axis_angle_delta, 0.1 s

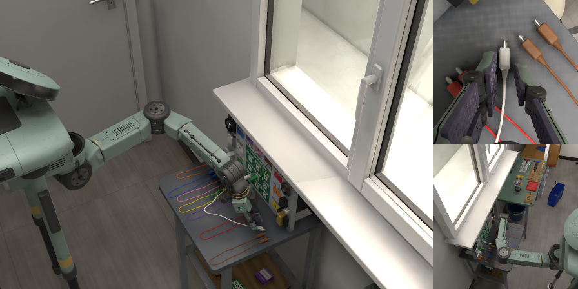R 726 -358 796, 23 -25 -94, -74 -68 0, 19. Base. Camera -63 -1390 2361, 39 63 -68, 84 -54 -1

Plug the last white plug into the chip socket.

position: 0.3 -0.3 -1.3; rotation: -0.65 -0.75 -0.17 0.2
